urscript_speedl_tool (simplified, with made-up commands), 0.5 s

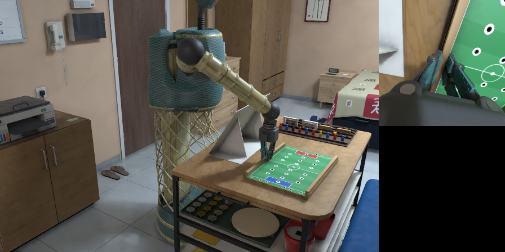R 376 709 1505, 0 100 0, 79 0 -61, 13. Base. Camera 749, 0 34 94, 100 1 0

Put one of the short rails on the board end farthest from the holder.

speedl(in_tool([0.003, 0.000, -0.010, 0.00, 0.00, 0.00]), a=5)
rq_move(195)
set_base([0.000, 0.000, 0.000])
